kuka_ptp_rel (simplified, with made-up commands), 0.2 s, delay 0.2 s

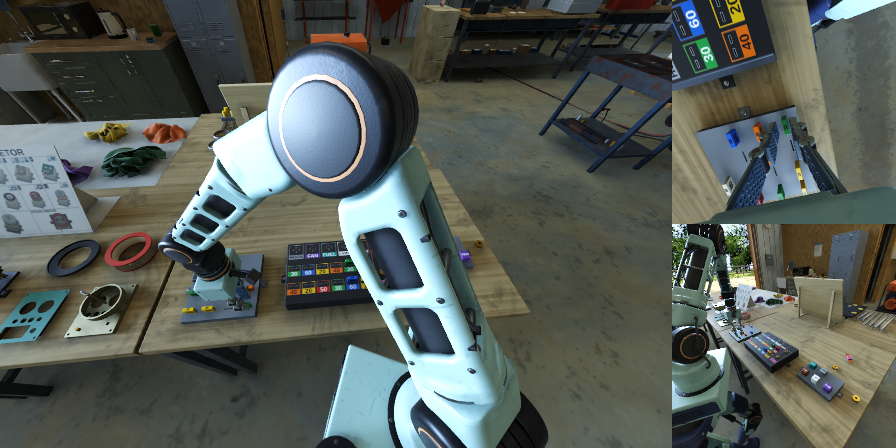R joints -54 36 31 107 -26 45 -15, 131 466 63, 0 -1 -100, -92 -40 0, 22. Torso joints 375. Base. Camera -7 159 656, 61 20 -77, 31 -95 0

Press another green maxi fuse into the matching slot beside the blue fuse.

PTP_REL {A1 -0.06, A2 0.33, A3 -0.13, A4 0.07, A5 -0.23, A6 -0.37, A7 -0.06}
